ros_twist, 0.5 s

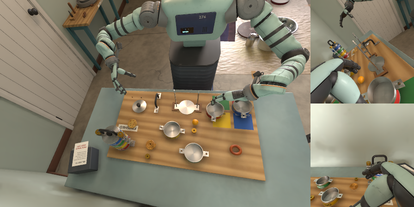R 464 -279 242, 20 74 -64, 97 -23 4, 81, tips 13 -10 103, 18 89 104, 3 90 105. L 466 156 123, -10 -16 -98, -20 97 -14, 81, tips 12 16 100, 18 -95 101, 4 -96 102. Base. Camera 835 16 775, -44 -25 -86, -17 97 -19

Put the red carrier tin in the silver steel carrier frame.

right_twist: {linear: {x: 0.000, y: -0.001, z: 0.000}, angular: {x: 0.00, y: 0.00, z: 0.00}}
right_gripper: {position: 0.081}
right_thumb: {thumb_x: 0.000, thumb_y: 0.000, thumb_z: 0.000}
right_index: {index_x: 0.000, index_y: 0.000, index_z: 0.000}
right_middle: {middle_x: 0.000, middle_y: 0.000, middle_z: 0.000}
left_twist: {linear: {x: -0.001, y: -0.056, z: -0.049}, angular: {x: 0.26, y: -0.24, z: -0.62}}
left_gripper: {position: 0.081}
left_thumb: {thumb_x: 0.000, thumb_y: 0.000, thumb_z: 0.000}
left_index: {index_x: 0.000, index_y: 0.000, index_z: 0.000}
left_middle: {middle_x: 0.000, middle_y: 0.000, middle_z: 0.000}
cmd_vel: {linear: {x: 0.000, y: 0.000}, angular: {z: 0.000}}
